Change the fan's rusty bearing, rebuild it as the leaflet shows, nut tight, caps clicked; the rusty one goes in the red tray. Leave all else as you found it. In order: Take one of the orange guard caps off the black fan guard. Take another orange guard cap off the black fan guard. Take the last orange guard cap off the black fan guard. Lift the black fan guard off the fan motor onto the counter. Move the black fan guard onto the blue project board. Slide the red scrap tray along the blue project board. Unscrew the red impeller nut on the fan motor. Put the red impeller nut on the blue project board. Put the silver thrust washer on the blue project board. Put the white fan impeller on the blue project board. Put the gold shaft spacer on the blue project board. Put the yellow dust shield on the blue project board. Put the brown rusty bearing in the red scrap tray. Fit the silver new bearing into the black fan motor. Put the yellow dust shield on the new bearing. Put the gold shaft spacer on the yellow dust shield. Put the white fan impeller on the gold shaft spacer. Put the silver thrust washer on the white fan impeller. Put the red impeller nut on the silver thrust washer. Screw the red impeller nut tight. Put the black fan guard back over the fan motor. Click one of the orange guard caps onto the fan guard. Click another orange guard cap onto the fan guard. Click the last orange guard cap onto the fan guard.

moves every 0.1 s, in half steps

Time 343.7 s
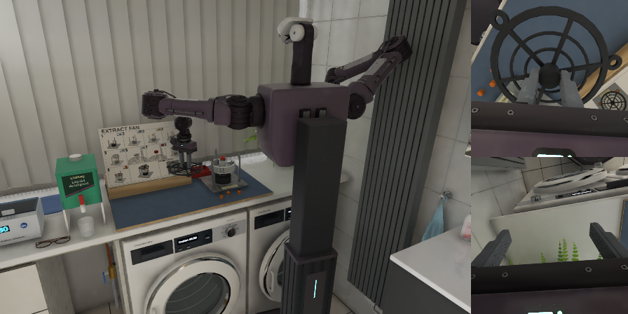C520 R619606628500600500407500464110e662504574 L444636599500600500414500552028e429549527

L568448566500538500500e522444582
L568454570500538500500e532444586
L572466571500536500500e539454587
L573474574500538500500e545468589
L574484575501538498500e551480588
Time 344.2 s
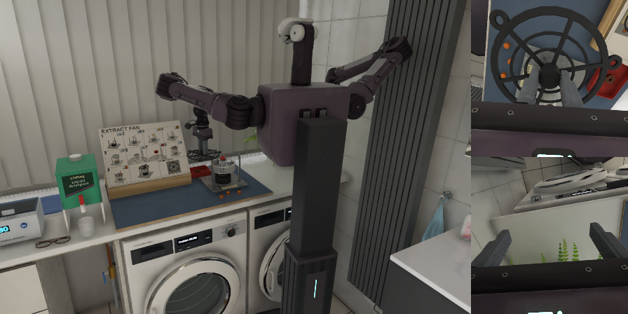C520 R620606628500600500407500464110e662504574 L463626620500600499439500579028e438536551

L576492576501538498500
L574500572502538501500
L574506572502538501500
L565506564501538498500
L546506545501538498500
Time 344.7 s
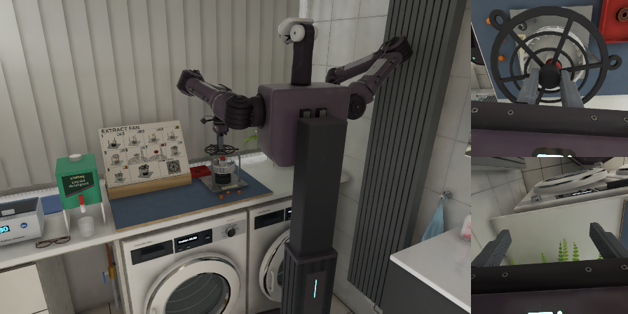C520 R620606629500600500407500464110e662504574 L482628639500600499472501596028e455535572

L526504526503528500500
L509502509502512501500
hold
L496498495
hold
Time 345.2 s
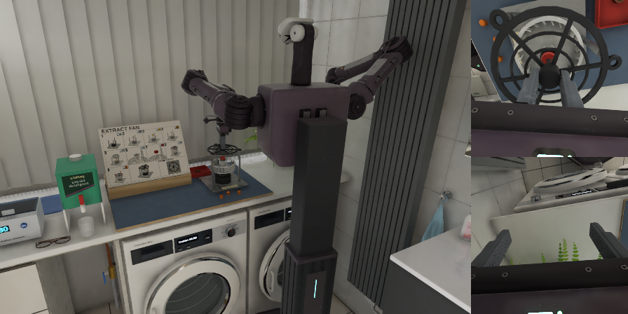C520 R620606628500600500407500464110e662504573 L485628642499600500481500598028e459535575

hold
hold
L498498496
L496498495
hold
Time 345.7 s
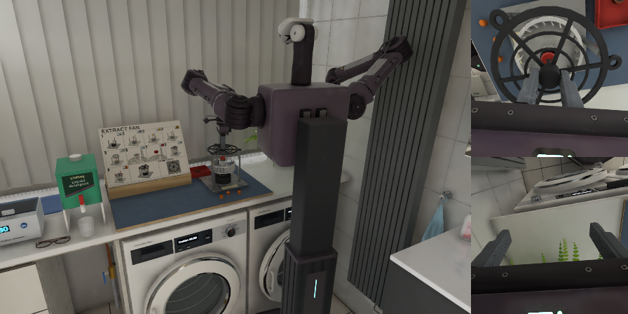C520 R620606629500600500407500464110e662504574 L484628642499600500480500598028e459535575

hold
hold
L500518497
L501536496e506514509
L501542496
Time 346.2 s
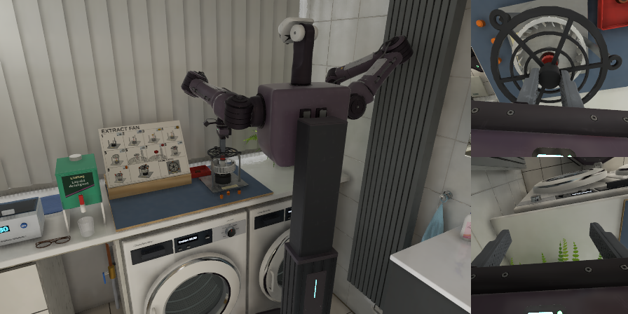C520 R620606629500600500407500464110e662504574 L484633642499600500480500598028e459537576

L500536497501502498500
L500520497
hold
L501500496500500500500
hold
L500500497500500500513
hold
